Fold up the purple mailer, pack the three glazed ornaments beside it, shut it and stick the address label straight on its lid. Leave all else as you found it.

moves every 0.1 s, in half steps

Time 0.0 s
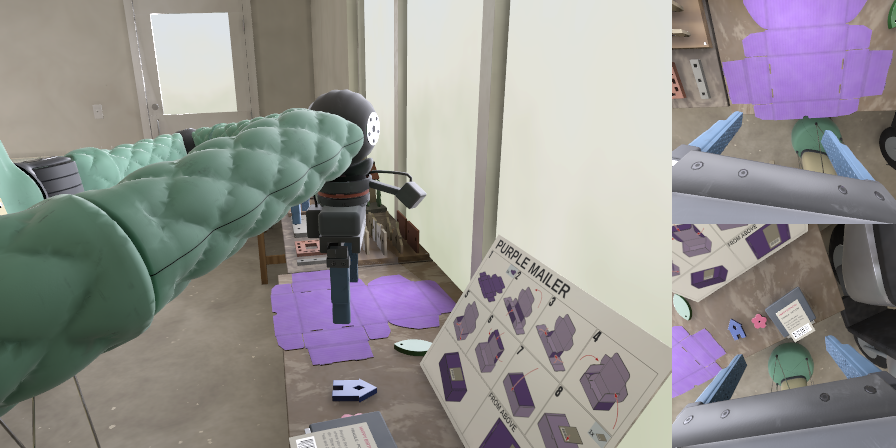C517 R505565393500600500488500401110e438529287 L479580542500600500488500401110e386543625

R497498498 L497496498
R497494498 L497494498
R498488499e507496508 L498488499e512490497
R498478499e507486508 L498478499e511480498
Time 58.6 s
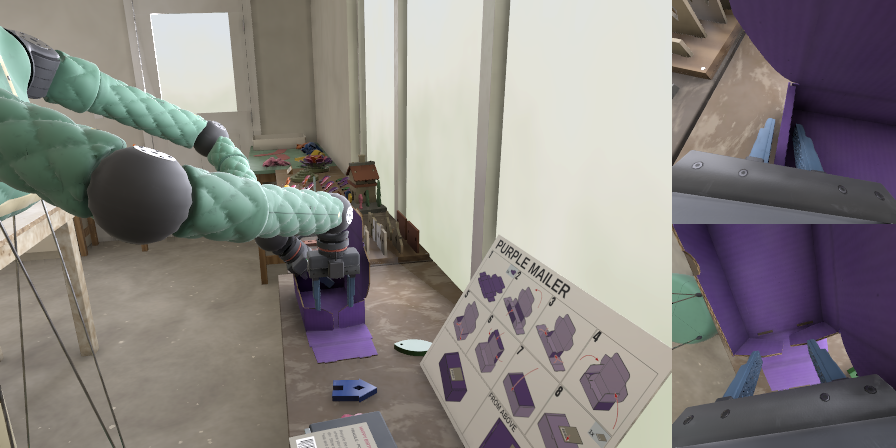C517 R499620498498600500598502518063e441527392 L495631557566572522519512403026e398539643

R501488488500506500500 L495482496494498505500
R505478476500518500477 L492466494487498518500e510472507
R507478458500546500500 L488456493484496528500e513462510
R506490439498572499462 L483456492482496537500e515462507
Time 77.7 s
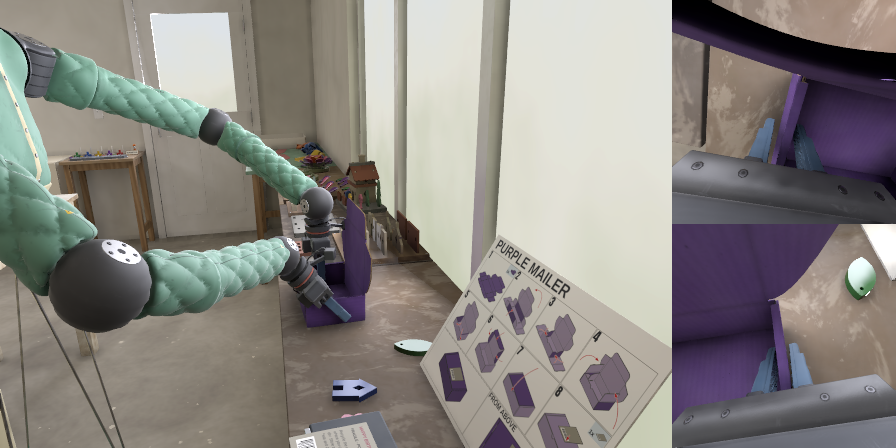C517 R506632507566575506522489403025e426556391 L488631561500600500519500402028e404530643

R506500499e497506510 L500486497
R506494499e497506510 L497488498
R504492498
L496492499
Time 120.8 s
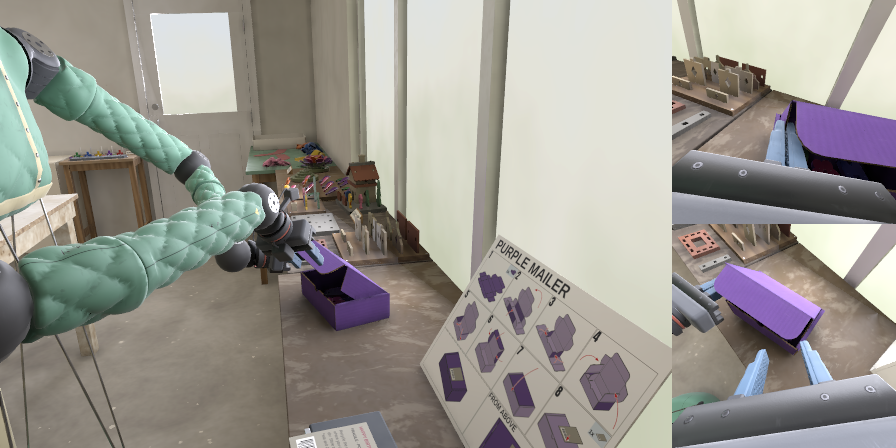C517 R487593498536578552593477470045e410546354 L486609551590519538539503408002e383562638

R504472554448448528503e605460610
R510478563447446530500
R516488568447448527500
R518506569448450526500
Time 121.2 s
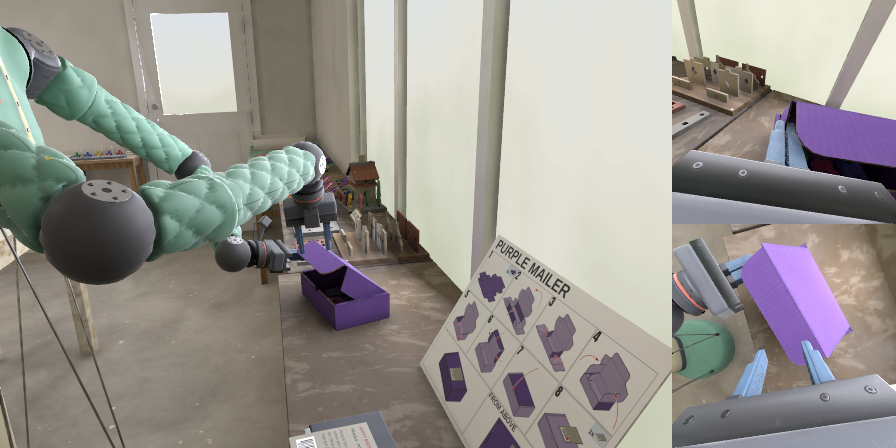C517 R490590512501597524599495515048e433534380 L486609551590519538539503408002e383562638

R521514569452454524500
R518512559460462520500
R513508542471470515500
R509504522481482508500
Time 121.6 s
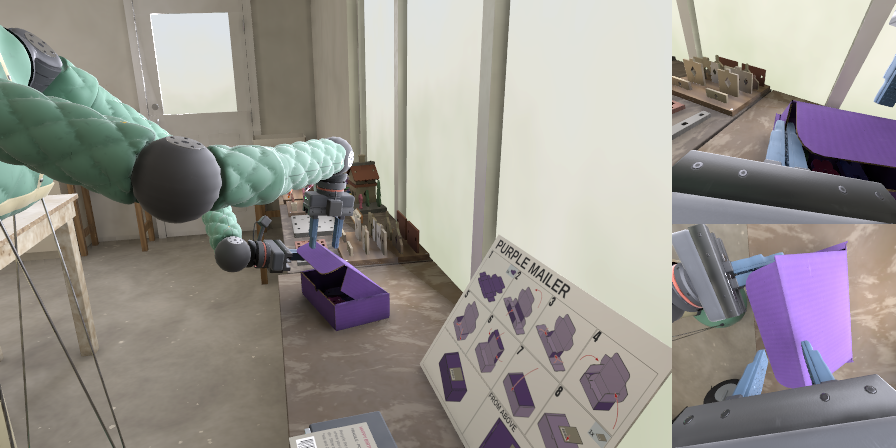C517 R494594524484599495590517539048e446526411 L486609551591518538538503408002e383562638

R504500505
hold
hold
R497498498500500500500
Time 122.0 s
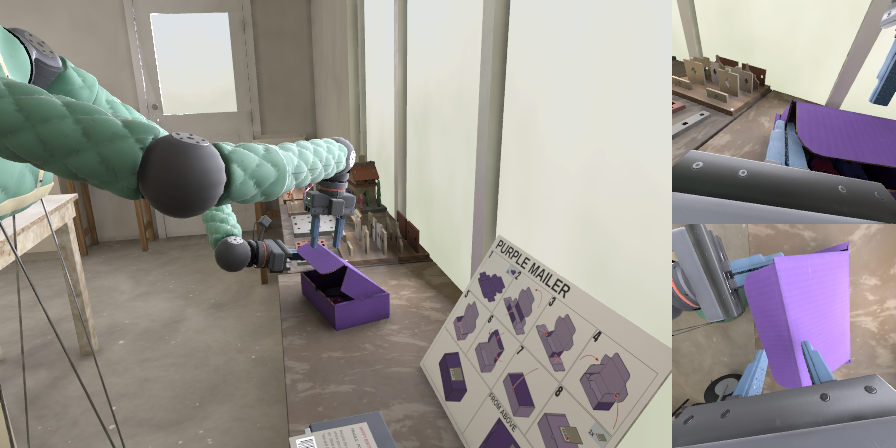C517 R494594524484598493590517540048e447526415 L486609551590519538538503408002e383562638

R497498500
hold
R500510500501500498500
R504524498502500497500
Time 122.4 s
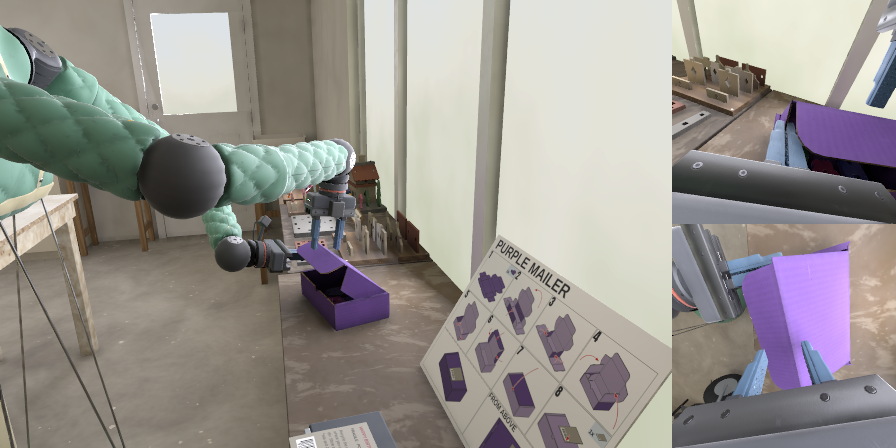C517 R494595524484599493590517540048e446526415 L486609551591519538538503408002e383562638

R504528498
R501520498 L498498499500500500514
R498510499 L500498497
R498500499 L500498497502502501500
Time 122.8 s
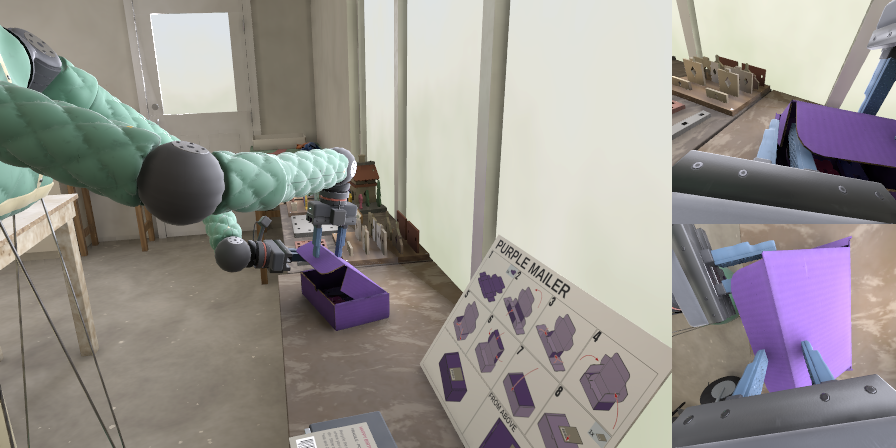C517 R495600524485599494590516540048e446529416 L486609551591519538538503408016e383562638

hold
L497496498
L484494491
L471490485
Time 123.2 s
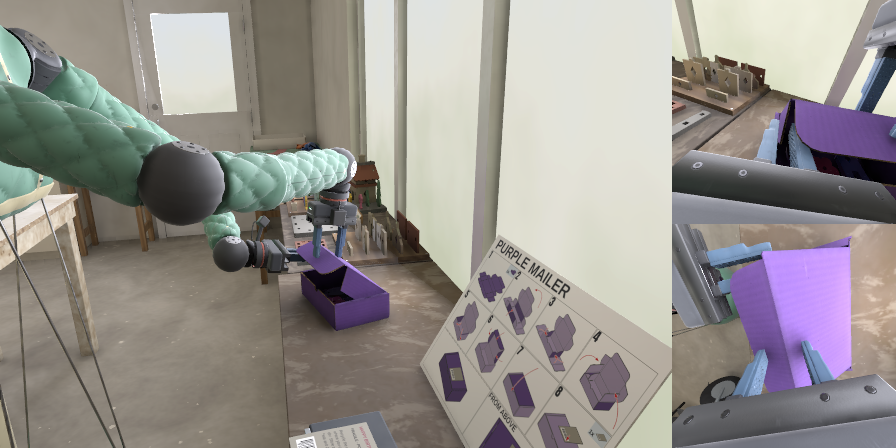C517 R495600525485599494590516540048e446529416 L484609550591519537537504407016e383562638

L455486480
L443484479502500501496e494506501
L441476495501506506500e489484524
L449464524503514512492
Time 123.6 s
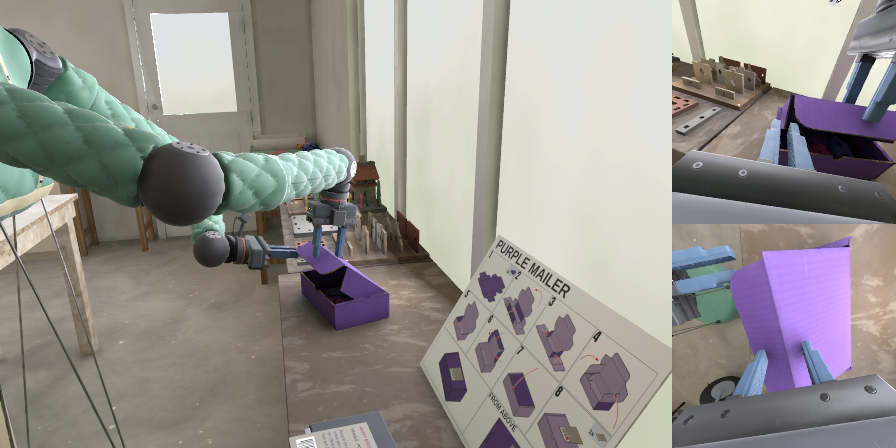C517 R495600525485599494590516540048e446529416 L474606548591521536536505407012e380562641

L472458549505530526500
L498460559507544540494
L521464559508552546500e473358598
L538470556508554549500e484356581
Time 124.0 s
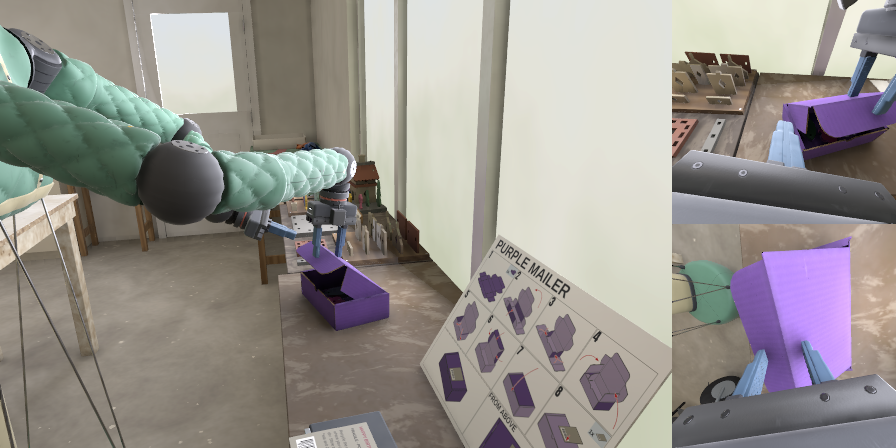C517 R495600525485599493590516540048e446529416 L473598560589544510504515401000e371538662

L550480540508550546500e502382550
L561492522506546542500e527410521
L566498512504542538500e546424502
L564498508505538534500e561430489
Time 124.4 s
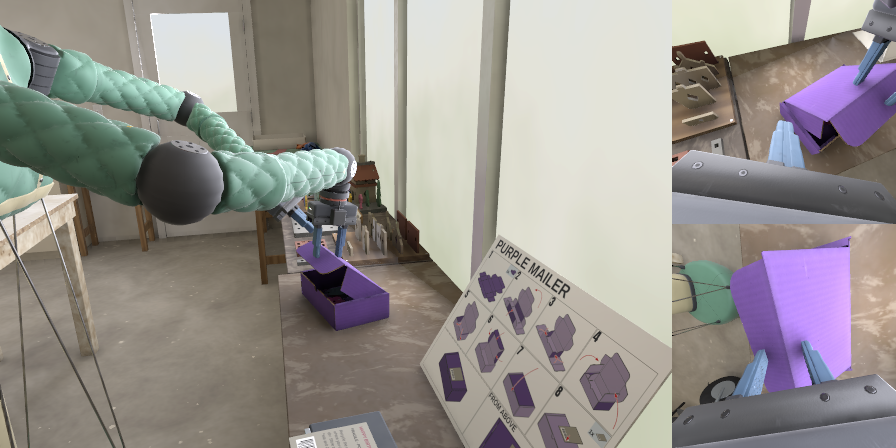C517 R495600524485599494590516540048e446529415 L487597567567572482461514409000e375516669

L558500509506534532500
L558500509504534531500
L557500508505532529500e573458463
L555500507505532529500e567486458
